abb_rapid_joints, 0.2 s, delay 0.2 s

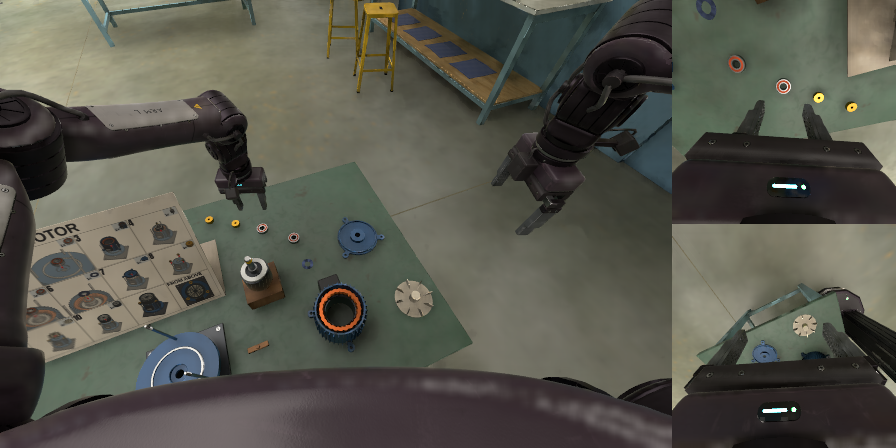R joints 148 58 -147 110 -77 24 41, 438 -350 1083, 0 0 -100, -100 0 0, 110. L joints 98 24 -126 66 -62 19 135, 595 214 906, 0 0 -100, 0 100 0, 55. Torso joints 780. Base. Camera 128 -3 1479, 57 -2 -82, -3 -100 0
T_ROB_R: MoveAbsJ [147.6,57.9,-146.7,110.2,-77.0,23.6,40.6], vmax, fine, tool0;
T_ROB_R: g_MoveTo 110.0;
T_ROB_L: MoveAbsJ [97.6,23.7,-125.6,66.0,-62.2,19.2,134.9], vmax, fine, tool0;
T_ROB_L: g_MoveTo 54.9;
Set_torso [779.8];
Set_base [0.0,0.0,0.0];

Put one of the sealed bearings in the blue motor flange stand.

T_ROB_R: MoveAbsJ [147.5,58.0,-146.8,110.2,-76.9,23.5,40.6], vmax, fine, tool0;
T_ROB_L: MoveAbsJ [88.4,21.7,-123.1,58.6,-59.1,15.3,131.7], vmax, fine, tool0;
Set_base [0.1,-0.1,0.0];
